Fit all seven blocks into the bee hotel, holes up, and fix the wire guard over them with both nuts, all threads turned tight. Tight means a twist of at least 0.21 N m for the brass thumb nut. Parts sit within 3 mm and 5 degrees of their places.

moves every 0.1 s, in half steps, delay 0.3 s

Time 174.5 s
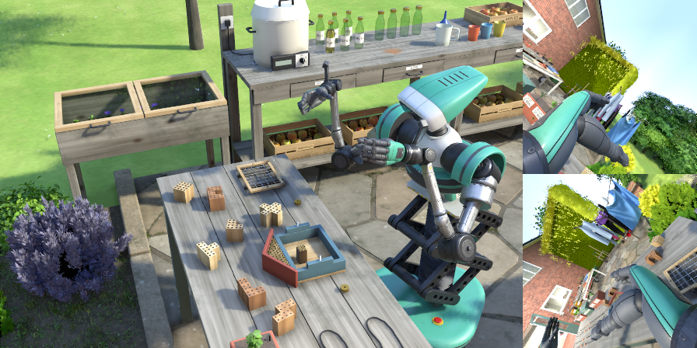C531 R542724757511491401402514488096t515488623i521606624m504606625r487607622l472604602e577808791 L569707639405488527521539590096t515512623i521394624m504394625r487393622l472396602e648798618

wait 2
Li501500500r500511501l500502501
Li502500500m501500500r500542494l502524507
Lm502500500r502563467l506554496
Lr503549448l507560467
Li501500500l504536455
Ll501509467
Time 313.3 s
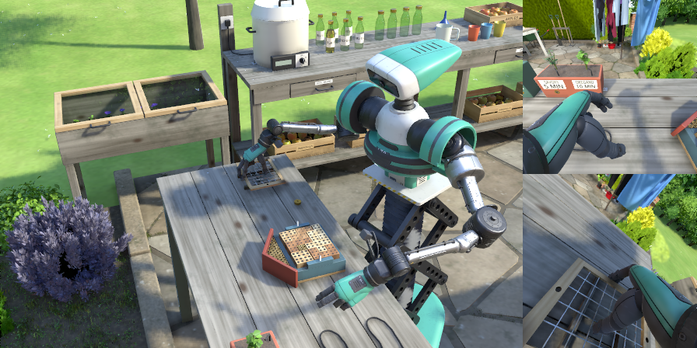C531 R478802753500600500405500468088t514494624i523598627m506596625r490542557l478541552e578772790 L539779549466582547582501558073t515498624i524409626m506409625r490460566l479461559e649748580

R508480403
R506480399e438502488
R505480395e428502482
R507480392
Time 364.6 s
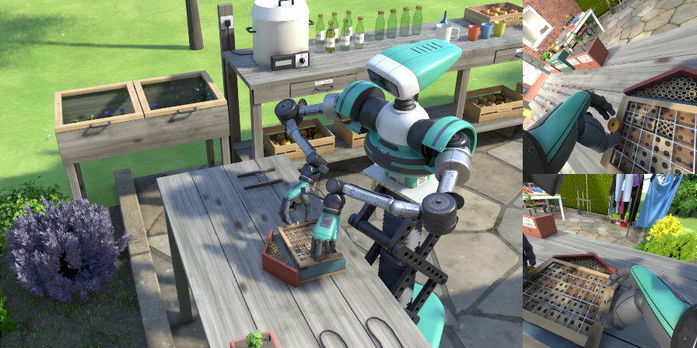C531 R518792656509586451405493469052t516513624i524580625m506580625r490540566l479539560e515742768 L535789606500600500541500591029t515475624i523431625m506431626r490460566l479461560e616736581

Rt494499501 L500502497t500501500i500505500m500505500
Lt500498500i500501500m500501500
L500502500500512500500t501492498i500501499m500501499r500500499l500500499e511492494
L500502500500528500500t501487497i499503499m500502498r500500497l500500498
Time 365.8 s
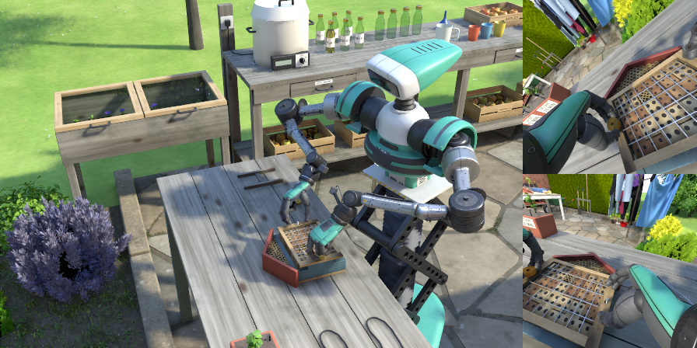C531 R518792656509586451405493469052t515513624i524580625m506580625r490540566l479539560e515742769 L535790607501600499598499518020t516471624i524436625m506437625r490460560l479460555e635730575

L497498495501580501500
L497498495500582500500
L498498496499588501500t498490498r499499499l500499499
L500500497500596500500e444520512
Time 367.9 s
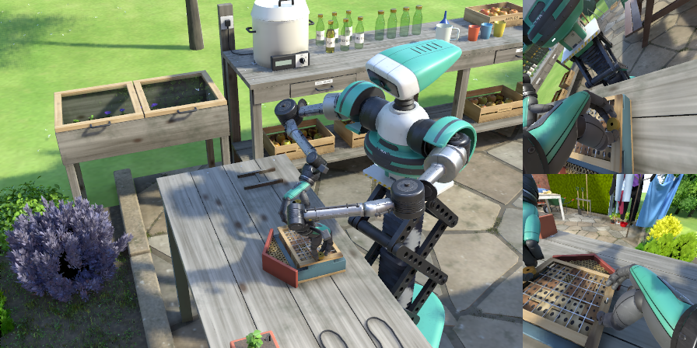C531 R518792656509586450405493469052t516513624i524580625m506580625r490540566l479539560e515742768 L536790607500600500430500428020t514472624i524436625m506436626r490457556l478459551e596730592

L499498499501406501500t500502500i500498500m500498500
L498498496501392501500t500505500i500495500m500494500r500501502l500501502
L500500497503388500500t501504500r500503503l500501503e599500451
L497498497503386500500i499497500r500502506
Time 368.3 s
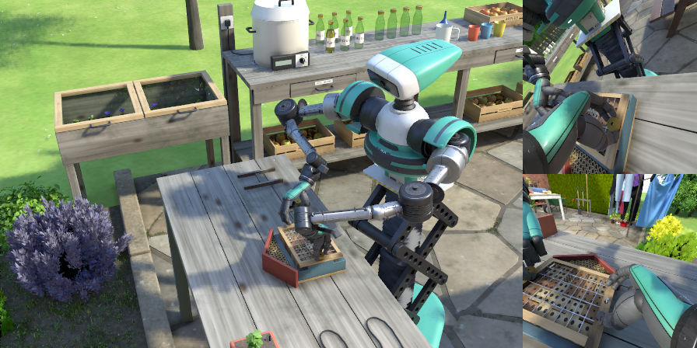C531 R518792655509586450405493469052t515513624i524580625m506580625r490540566l479539560e515742768 L536790607500600499467499406025t513474624i525433625m506433626r490457556l478459551e605730586

L497498500501386501500t501500500r500501504l501501505
L497498500503392503500r500500503e586478475
L500498500503400503500t501500500r500500502l501501504
L500498500503408503500r500500502l500500502
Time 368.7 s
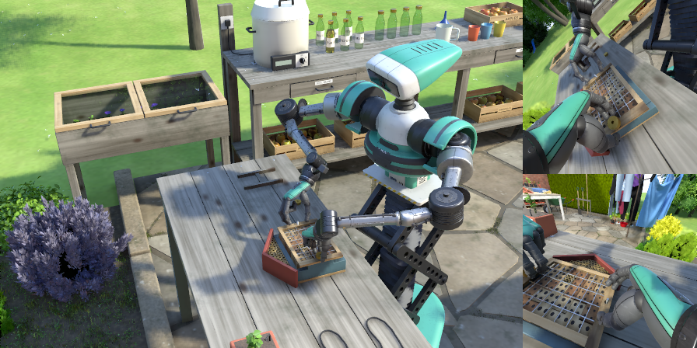C531 R518792655509586450405493469052t515513624i524580625m506580625r490540566l479539560e515742769 L535790606501600498545498411033t514477624i524429625m506429626r490460562l478460555e624729577

Rt494499500 L499498501501416501500r500500502
L500500503503420500500r500500502l500500501
L499500504503418500500r500500502e510518501
L499502501501414499500e503548503
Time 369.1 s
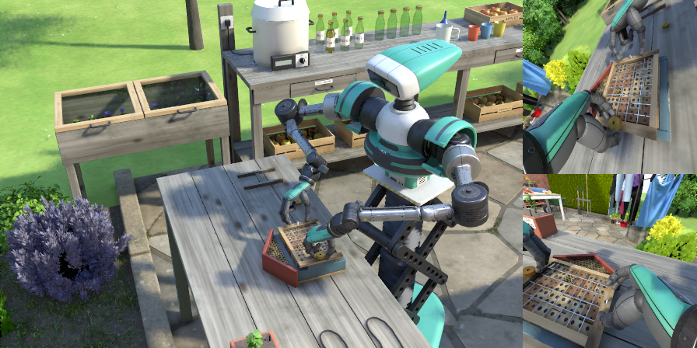C531 R518792655509586450405493469052t515514624i524580625m506580625r490540566l479539560e515742769 L536790606501600499591499458033t515477624i524429625m506429626r490460564l479461559e635724575

Rt494499500 L499502499500406500500
L497502497500396500500
L496500499499390499500
L496502499500388497500
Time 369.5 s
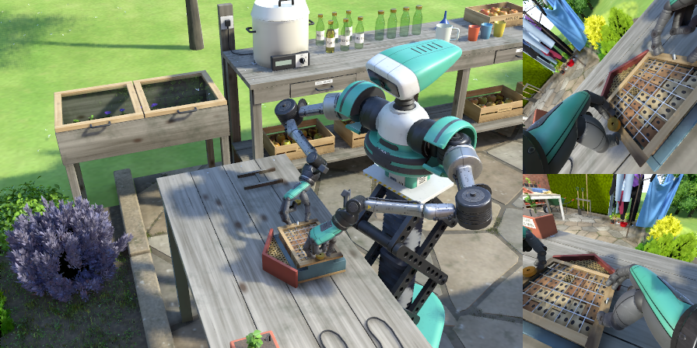C531 R519792656509586451405493469051t515514624i524580625m506580625r490540566l479539560e515742769 L536790607501600500598499519033t515477624i524429625m506429626r490460566l479461560e636729575

L499502499500400497500
L499502499500426497500e436506521
L499500499499456499500
Rt494499500 L500500497499480499500
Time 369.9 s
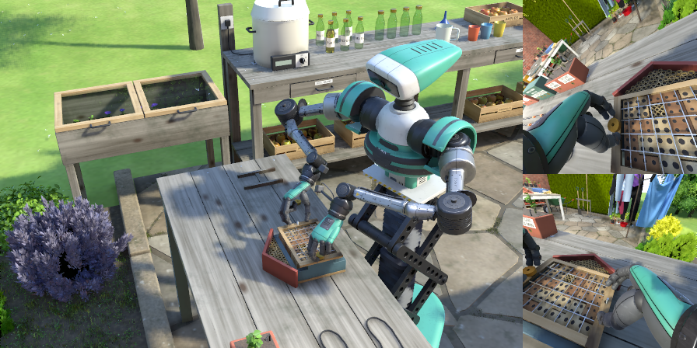C531 R518792656509586450405493469051t515514624i524580625m506580625r490540566l479539560e515742768 L535789606499600501558500581033t515477624i524429625m506429626r490460566l479461560e621735579

L501502499500494497500
L500502500
hold
Lt500495500i500505500m501506500
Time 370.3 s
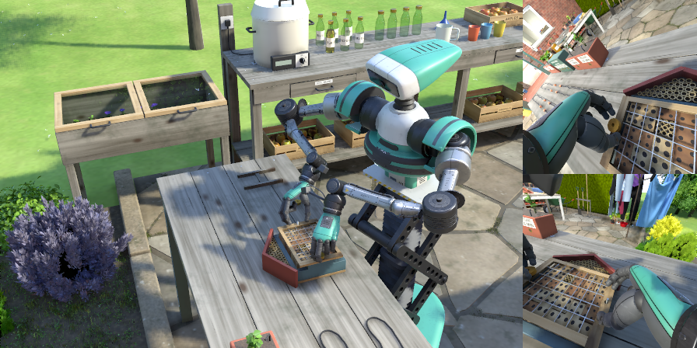C531 R518792656509586450405493469051t515514624i524580625m506580625r490540566l479539560e515742768 L536789606500600500541500591033t515477624i524429625m506429626r490460566l479461560e616735581

L497504500
Lt500495500i500505500m500506499
Lt500500499i500505500m500506499
Lt500501500i500505500m500506500
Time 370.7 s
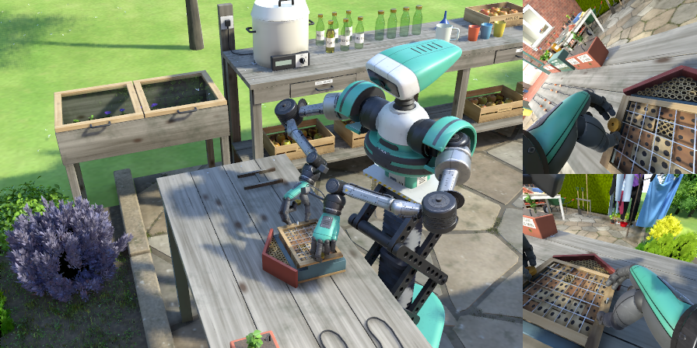C531 R518792656509586450405493469051t515514624i524580625m506580625r490540566l479539560e515742768 L535790606500600500541500591026t515474625i524433625m507433626r490460566l479461560e616735581

Rt495498500 Li500506500m500500499
L499502499500508500500t500495499i500501499m500501499
L500502500500522500500t501489498i499502499m500503499r500500498l500500498
L500500500500548500500t501490498m500503499r500500497l501500497e539484483
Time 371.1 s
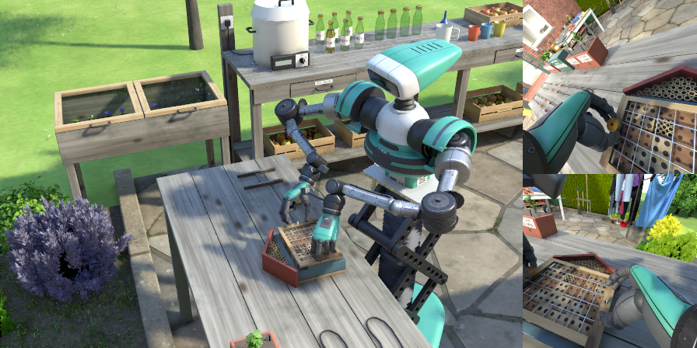C531 R518792655509586451405493469052t515514624i524580625m506580625r490540566l479539560e515742769 L535790606500600500541500591023t515475625i524438626m507437626r490460566l479461560e616735581

L499500499500580500500i499504499m500504499r500500497
L499500499501602501500t500491498r500500497l501499497
L499500499501610501500t500490497i500505498r500500497e582478479
L499498499500606503500t500489497i500506498m499505498r500500497l500500498
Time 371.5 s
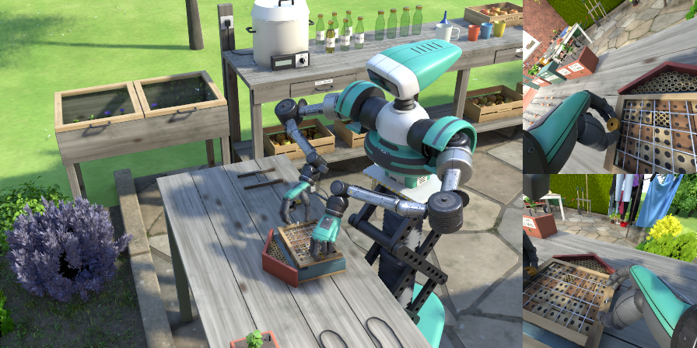C531 R518792656509586450405493469052t516513624i524580625m506580625r490540566l479539560e515742768 L535790606501600500569500573021t516473624i523437626m507437625r490460563l479461557e623732578

L499498499500596503500r500500497l500500498e536462492
L497498497500586503500l500500498e515452495
L497498495501580501500t499489498m500505498r500499497l500499498
L497498495501578501500l500499498
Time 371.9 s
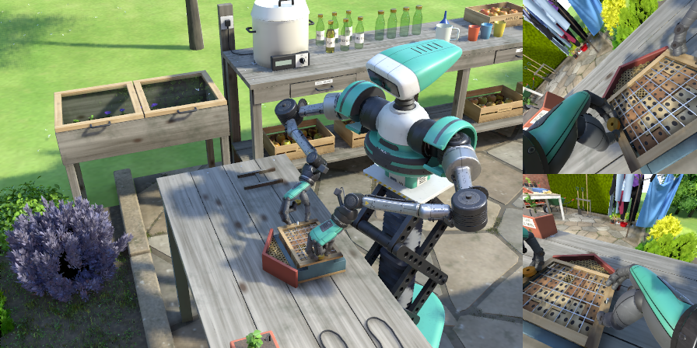C531 R518792656509586451405493469052t516513624i524580625m506580625r490540566l479539560e515742769 L535790607501600499600499507020t516472624i524437625m506437625r490460560l479460554e636727575

L497498495499580501500
L497498497499586501500t499490497i498507498r499499499l500499499
L499500499500592500500e452520509
L497500500501600499500
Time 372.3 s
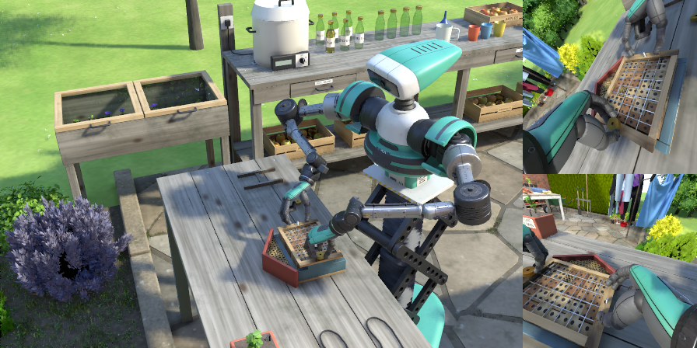C531 R518792656509586450405493469052t516513624i524580625m506580625r490540566l479539560e515742768 L535790607500600499587499451019t516471624i525436626m506438625r490459557l479459552e634724575

L497500500501608499500i499509498r500498499
L500500500501612499500e404516533
L501502501500614500500
L500502500499614499500
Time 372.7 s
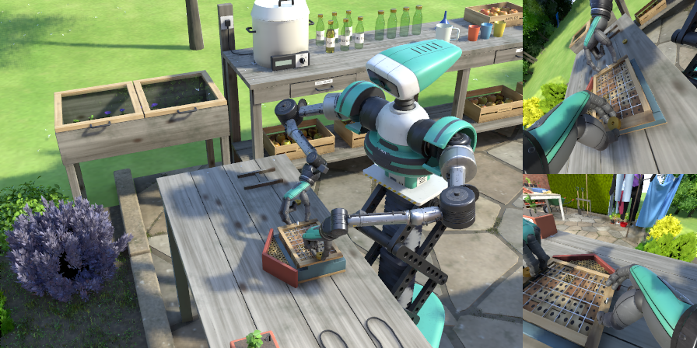C531 R518792656509586450405493469052t516513624i524580625m506580625r490540566l479539560e515742768 L535790607499600499535499406019t516471624i524435626m506438625r490458556l478458551e622729578

Rt494498500 L501502499499612499500e406496556
L501500499499594499500
L501500499499566499500
L501502499499536499500
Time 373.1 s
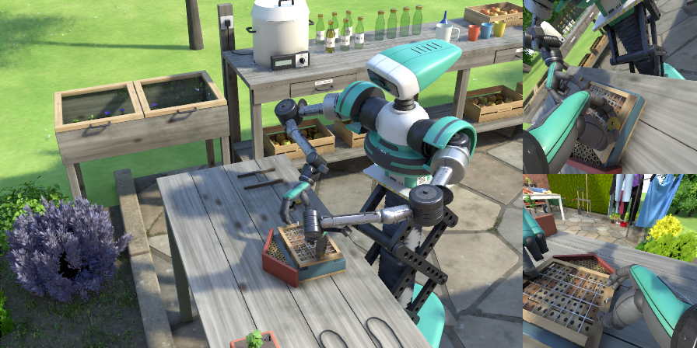C531 R518792656509586450405493469052t516513624i524580625m506580625r490540566l479539560e515742768 L535790607499600500456500410019t514471624i524436626m506438625r490457556l478458551e602730587

L500500497499516499500
L500500497
hold
Lt502491498
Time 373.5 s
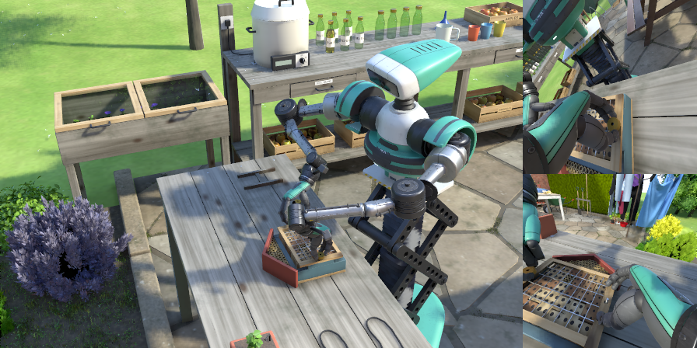C531 R518792656509586450405493469052t516513624i524580625m506580625r490540566l479539560e515742768 L536790607500600500430500429019t513471624i524437626m506438625r490457556l478458551e596729592

Lt501496499i499503499m500502499
Lt500500499i500499500m500499500
L499498499500488500500t500501500
L499498499500472500500t500501500i500498500m500498500
L499498499501444501500t500502500i500498500m500498500e538498469
L499500499501414501500t500503500i500497500m500497500
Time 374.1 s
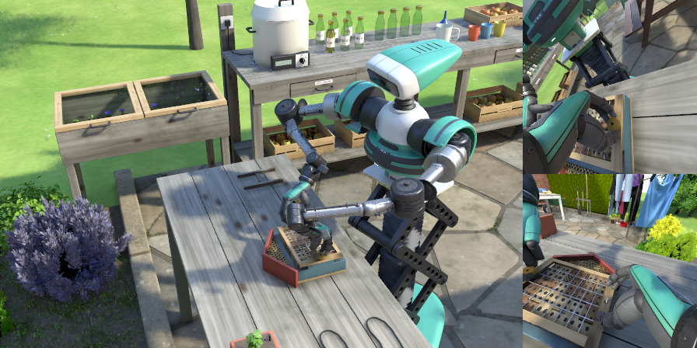C531 R518792656509586450405493469052t516513624i524580625m506580625r490540566l479539560e515742768 L536790607500600500431500427022t513473624i524435626m506436625r490457556l478458551e596729592

L498500496501394501500t501505500i500494500m500495500r500501502l500501501
L498498496503388500500t502503501i500496500m500495500r500502506l501502505e596500449
L499498499503388500500t502501501r500501504l500501504
L499498499501388501500r500503504l500501502
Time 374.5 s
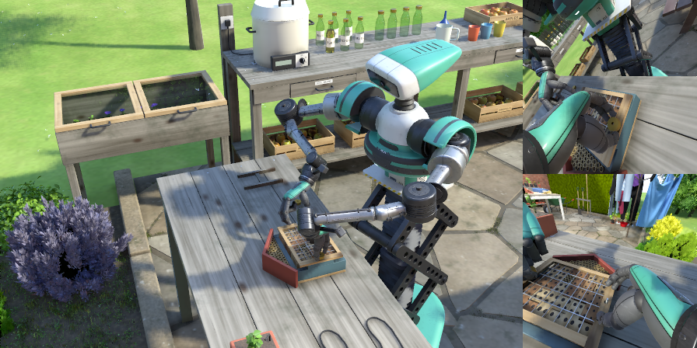C531 R518792656509586450405493469052t516513624i524580625m506580625r490540566l479539560e515742769 L535790607500600499479499402029t513476624i524431626m506432625r490457556l478459551e607730584

L499498499503390503500r500502504l500500502e592480472
L499496499503396503500
L499498501503404503500
L499498501501414501500r500500502l500500502
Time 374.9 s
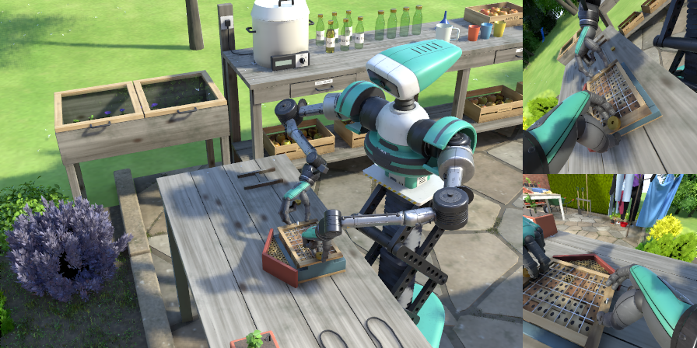C531 R518792655509586450405493469052t515513624i524580625m506580625r490540566l479539560e515742769 L535790606501600499554499416033t515477625i524429626m506429625r490461563l478460556e626728576

L499498501501420501500r500499502
L500500503503422500500e518498497
L499502504503418500500l501500501e507532501
L499502501501412499500e495550503
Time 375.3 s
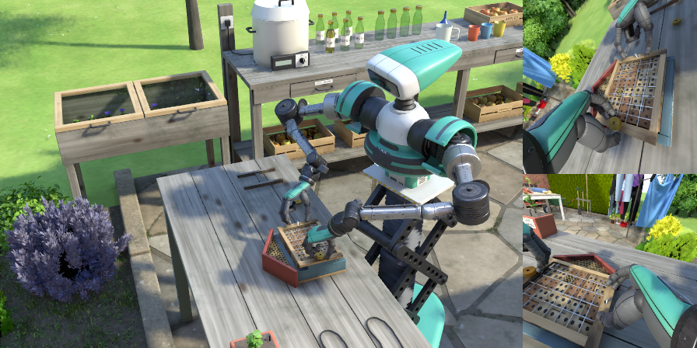C531 R518792656509586450405493469052t515513624i524580625m506580625r490540566l479539560e515742769 L535790606501600499594499466033t515477625i524429626m506429625r490460566l478460558e635722575

Rt494498500 L497500497500402500500
L497500497499392499500l500501501
L496500499499388499500
L497502500500390497500e411518525
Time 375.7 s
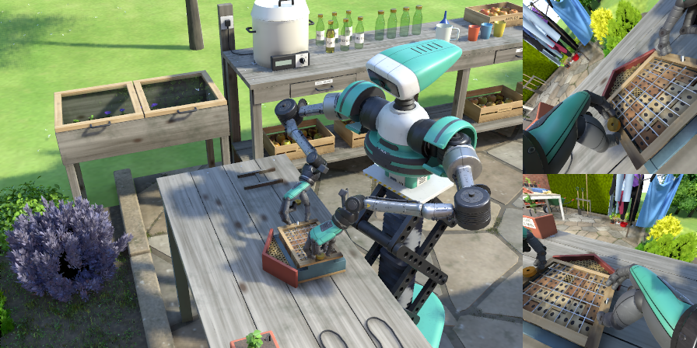C531 R518792656509586450405493469052t515514624i524580625m506580625r490540566l479539560e515742769 L536790607501600500596499528033t515477625i524429626m506429625r490460566l479460559e634729575

L499502499500414497500
L500500500499442499500e446498519
L501502499499470499500
L499500499499488499500
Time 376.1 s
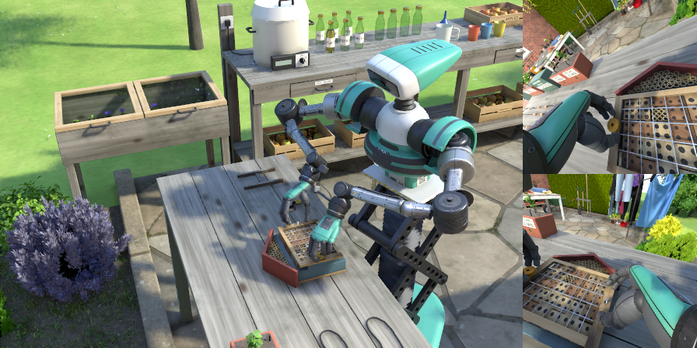C531 R518792655509586450405493469052t515513625i524580625m506580625r490540566l479539560e515742768 L535789606500600500553500585033t515477625i524429626m506429625r490460566l478461560e619733579

hold
hold
L500504497t500497500i500504500m501502500
Rt494498499 Lt500494500i500507500m501505500
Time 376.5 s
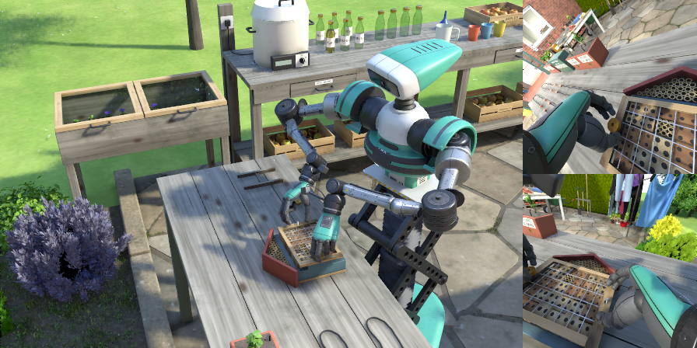C531 R518792655509586450405493469052t515513625i524580625m506580625r490540566l479539560e515742768 L535790606500600500541500591033t515477625i524429626m506429625r490460566l478461560e615733581

L499504499t500494500i500507500m500505500
Lt500497500i500507500m500505500
Rt494498500 Lt500500499i500507499m500505500
L499500499500502500500i500502499m500505500
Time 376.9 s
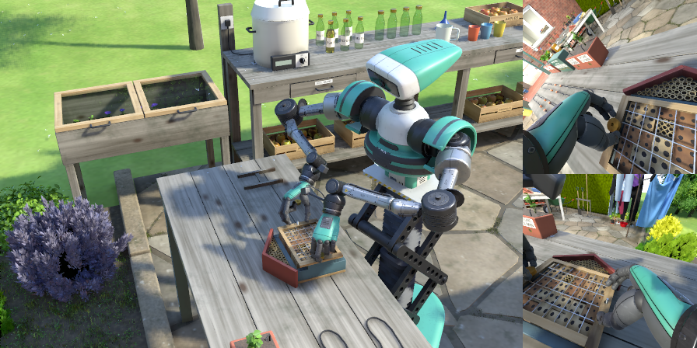C531 R518792655509586450405493469052t515513624i524580625m506580625r490540566l479539560e515742768 L535790606500600500541500591024t515474625i524435626m507433625r490460566l478461560e615733581

L500500500500516500500t500497499i499503499m500501500
L500500500500536500500t501491499i499504499m500501499r500500499l500500499
Rt494499500 L500500500500568500500t501487497i499507498m500503498r500500497l501500497
L500500500500594500500m500504498e576478474
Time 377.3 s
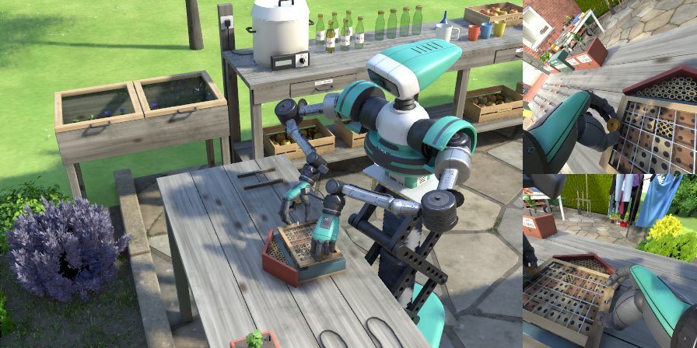C531 R518792655509586450405493469052t515513624i524580625m506580625r490540566l479539560e515742768 L535790606500600500545500589022t515474624i524438626m507437626r490460566l478461560e616733580

L501500499501608501500t500487497i498508498m499505498r500500497l501499497
L500498497501610501500r500500497l501499497
L500498497500602503500t500488497r500500497e548468491
L498498496500590503500m500505498r500500497l500500498e524450494
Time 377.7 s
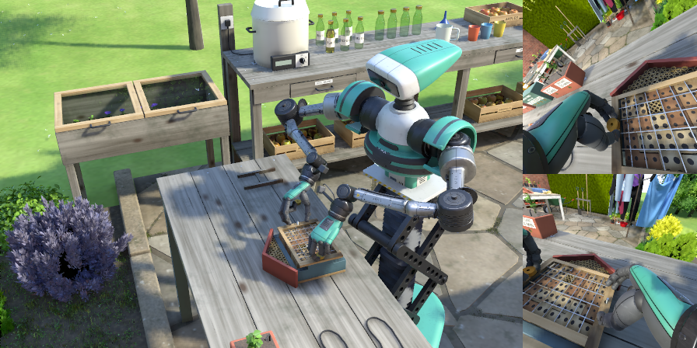C531 R518792656509586450405493469052t516513624i524580625m506580625r490540566l479539560e515742768 L535790607501600500587499549019t516472624i524438626m506437625r490460563l479461557e630730576

L498498496500582503500
L497498495499578501500t499489497r500499497l500500498
L497498492499576501500
L495500493500580500500e476512503
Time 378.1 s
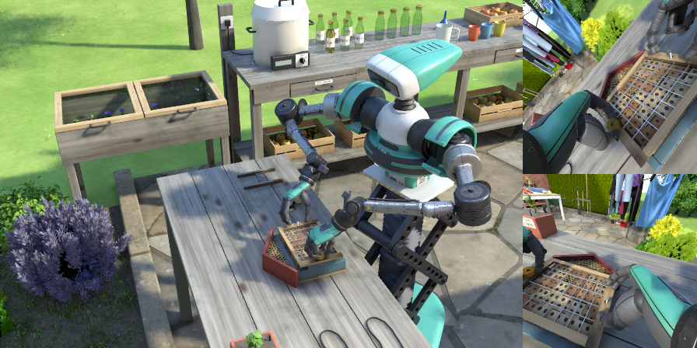C531 R518792655509586450405493469052t516513624i524580625m506580625r490540566l479539560e515742768 L535791607501600499599499483019t516472624i524438626m506437625r490460560l479460554e636723575

L497500495500588500500r499499498l500499499e459520507
L497500495500596500500
L496500496500604500500
L497500497500608500500t497489497r500498499l500499499e411518528
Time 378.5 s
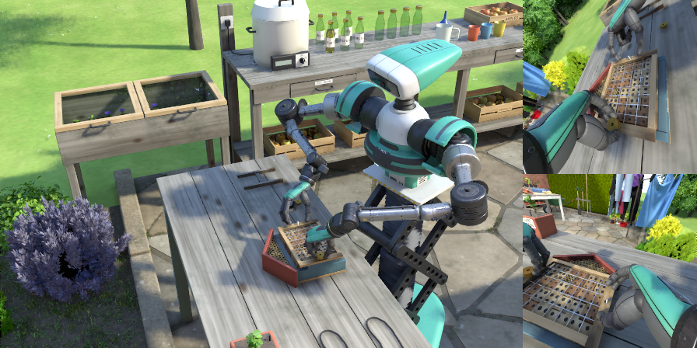C531 R519792656509586450405492469051t516514624i524580625m506580625r490540566l479539560e515742768 L536790607500600499573499431019t516472624i524438626m506437625r490459557l479460552e631725575

L497502497500612500500
L497502497499614499500
Rt494499500 L497502500499614499500e400498553
L497500500499606499500
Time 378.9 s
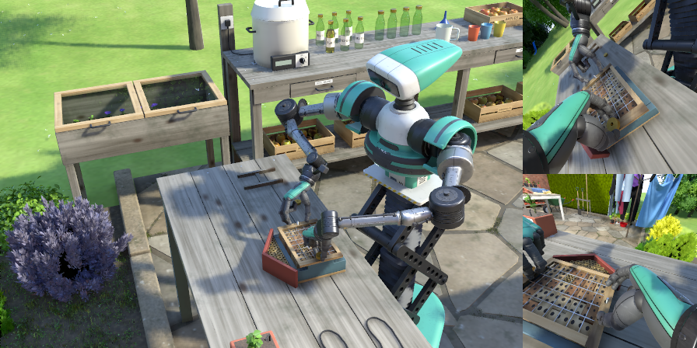C531 R519792655509586450405492469051t516514624i524580625m506580625r490540566l479539560e515742768 L536790607499600500506500400019t515471624i524438626m506436625r490457556l478458551e615729581

L497500500499580499500
L497500500499552499500
Rt494499500 L497500500499528499500
hold
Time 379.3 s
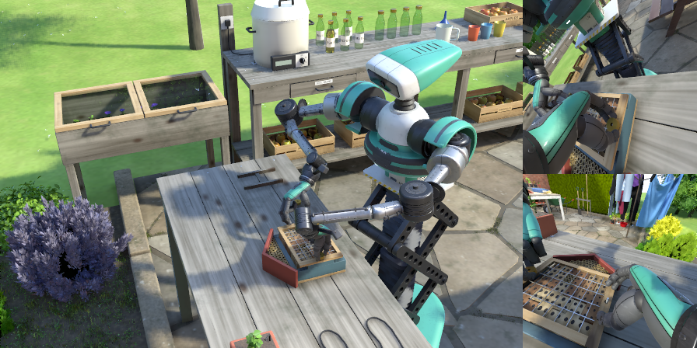C531 R518792655509586450405493469051t516514624i524580625m506580625r490540566l479539560e515742768 L536790607499600500439500421019t515472624i524438626m506436625r490457556l478458551e598729590

Rt494499500
Rt494499501
Lt499492498i499506498m500504499
L497500500t500498500i500502500m500501500
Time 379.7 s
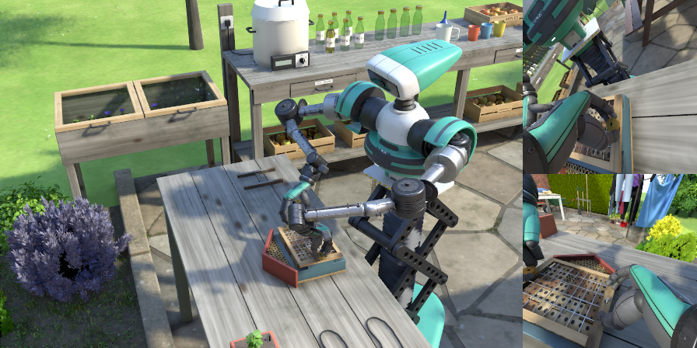C531 R519792655509586450405492469051t515514624i524580625m506580625r490540566l479539560e515742768 L536790607499600500430500429019t515472624i524438626m506436625r490457556l478458551e596729592

Rt494498500 L497498500500494500500t500501500i500499500m500499500
L497498500500482500500t500501500i500499500m500499500
L499498499501462499500t500502500i499498500m500498500e520496483
L497498497501430499500t500502500i499498500m500498500
Rt494498499 L497498497501404501500t500505500i499493499m500494500r500501502l500501501
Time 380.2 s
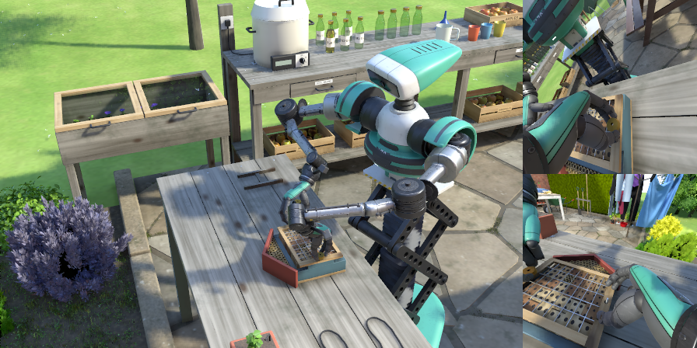C531 R518792656509586450405493469051t516514625i524580625m506580625r490540566l479539560e515742769 L536790607499600500434499425023t515474625i524436626m506435625r490457556l478458551e597729591

Rt494498499 L499500499501392501500t500503500i500492499r500502504l500501504e593502446
L500500497503388500500i500494499m500497500r500503505l501502506
L498500496503388500500i500499500r500501506e599488460
L500500497501388501500l500500502
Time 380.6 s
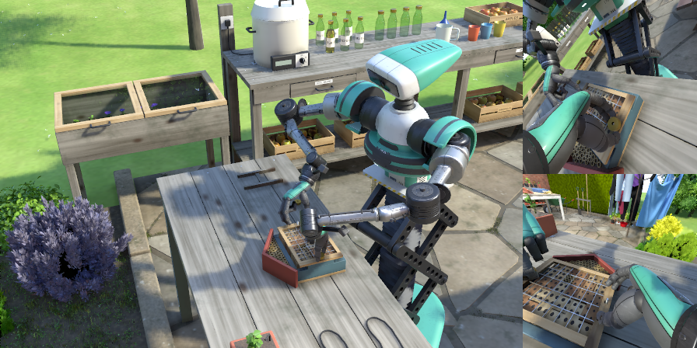C531 R518792655509586450405493469052t515513625i524580625m506580625r490540566l479539560e515742769 L535790607500600499488499401033t515477625i523430626m506429625r490458558l478459552e610729583

L499498499501394501500i500502500r500499503l500500502
L500500500501400501500r500500502
L500500500501410501500r500500502e549466490
L499498501501418501500l501500501
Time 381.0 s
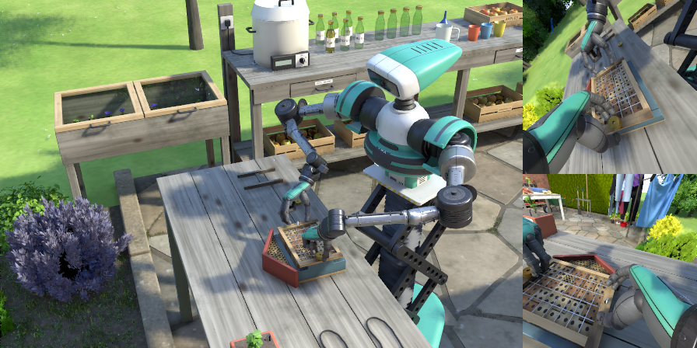C531 R518792655509586450405493469052t515513624i524580625m506580625r490540566l479539560e515742768 L535790606501600499563499422034t515478625i523429626m506429626r490459564l478460557e628726576

L500500503503424500500r500501501l501500501
Rt494497500 L500500503503422500500e514516499
L499502501501418499500l500500501e504550501
L499502499501410499500
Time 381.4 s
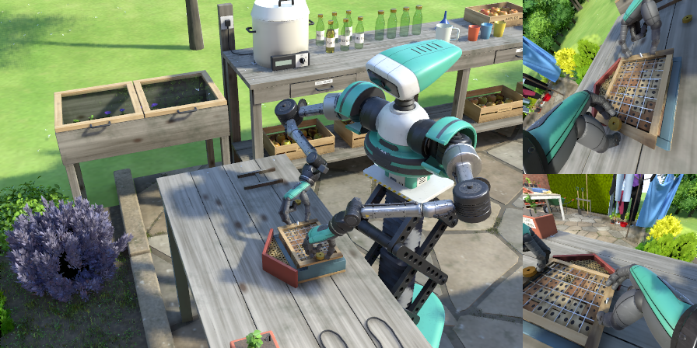C531 R518792655509586450405493469052t516513624i524580625m506580625r490540566l479539560e515742768 L536790607501600499596499472034t515478625i523429626m506429626r490459566l479461559e635720575

L497502497500400500500
L496500499499390499500
L497502500500388497500
L499502499500398497500
